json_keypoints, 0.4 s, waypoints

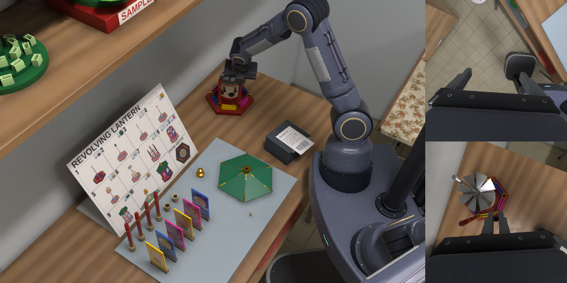R 300 -590 160, -11 -36 -93, -96 29 0, 10. L 373 427 374, 0 0 -100, 0 -100 0, 110. Base. Camera 603 616 1257, -11 -64 -76, -99 15 1
{"right": {"points": [313.5, -547.1, 270.7, 314.6, -594.6, 159.5, 285.5, -585.6, 159.6]}, "left": {"points": [373.0, 427.2, 494.1, 372.7, 362.2, 374.1, 372.7, 492.2, 374.1]}, "base": [0.0, 0.0, 0.000]}

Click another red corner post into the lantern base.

{"right": {"points": [313.6, -546.4, 257.3, 309.8, -592.6, 146.1, 290.3, -586.5, 146.2]}, "left": {"points": [372.8, 428.1, 493.8, 372.6, 363.1, 373.8, 372.6, 493.1, 373.8]}, "base": [0.0, -0.1, 0.000]}
